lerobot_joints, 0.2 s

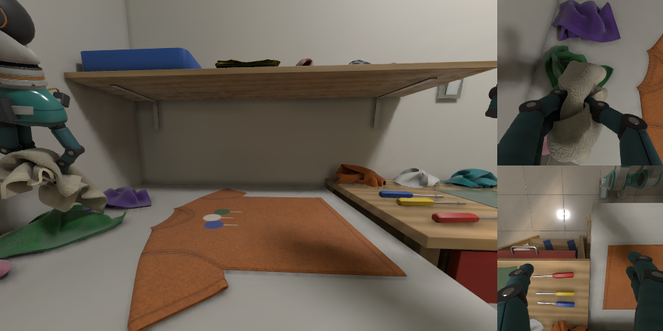R joints 17 113 30 116 117 -97 -49, 378 -364 1017, 1 -1 -100, 1 100 -1, 126, tips 0 -75 146, 12 74 147, -12 74 147. L joints 98 98 -67 117 -99 80 -33, 512 385 924, 32 18 -93, 20 -97 -12, 7, tips 0 12 143, 12 -10 145, -12 -13 146. Torso joints 391. Base. Head 0 9. Camera 189 0 975, 99 0 -15, 0 -100 0
{"right_j1.pos": 16.8, "right_j2.pos": 113.2, "right_j3.pos": 29.6, "right_j4.pos": 116.0, "right_j5.pos": 117.2, "right_j6.pos": -96.8, "right_j7.pos": -49.5, "right_grip.pos": 100, "right_thumb_x.pos": 0.0, "right_thumb_y.pos": -74.9, "right_thumb_z.pos": 145.6, "right_index_x.pos": 11.5, "right_index_y.pos": 73.6, "right_index_z.pos": 146.7, "right_middle_x.pos": -11.5, "right_middle_y.pos": 73.6, "right_middle_z.pos": 146.7, "left_j1.pos": 97.8, "left_j2.pos": 97.7, "left_j3.pos": -67.4, "left_j4.pos": 117.3, "left_j5.pos": -99.0, "left_j6.pos": 80.1, "left_j7.pos": -33.4, "left_grip.pos": 5, "left_thumb_x.pos": 0.0, "left_thumb_y.pos": 12.2, "left_thumb_z.pos": 142.7, "left_index_x.pos": 11.5, "left_index_y.pos": -10.1, "left_index_z.pos": 145.0, "left_middle_x.pos": -11.5, "left_middle_y.pos": -13.4, "left_middle_z.pos": 146.0, "t1.pos": 391.0, "forward.pos": 0.0, "left.pos": 0.0, "turn_left.pos": 0.0, "pan.pos": 0.0, "tilt.pos": 8.6}

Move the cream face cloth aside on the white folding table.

{"right_j1.pos": 16.8, "right_j2.pos": 113.2, "right_j3.pos": 29.6, "right_j4.pos": 116.0, "right_j5.pos": 117.2, "right_j6.pos": -96.9, "right_j7.pos": -49.5, "right_grip.pos": 100, "right_thumb_x.pos": 0.0, "right_thumb_y.pos": -74.9, "right_thumb_z.pos": 145.6, "right_index_x.pos": 11.5, "right_index_y.pos": 73.6, "right_index_z.pos": 146.8, "right_middle_x.pos": -11.5, "right_middle_y.pos": 73.6, "right_middle_z.pos": 146.8, "left_j1.pos": 95.1, "left_j2.pos": 97.8, "left_j3.pos": -68.4, "left_j4.pos": 118.3, "left_j5.pos": -101.6, "left_j6.pos": 77.4, "left_j7.pos": -32.1, "left_grip.pos": 0, "left_thumb_x.pos": 0.0, "left_thumb_y.pos": -14.1, "left_thumb_z.pos": 127.5, "left_index_x.pos": 11.5, "left_index_y.pos": 11.8, "left_index_z.pos": 133.9, "left_middle_x.pos": -11.5, "left_middle_y.pos": 12.5, "left_middle_z.pos": 133.0, "t1.pos": 391.0, "forward.pos": 0.0, "left.pos": 0.0, "turn_left.pos": 0.0, "pan.pos": 0.1, "tilt.pos": 8.6}
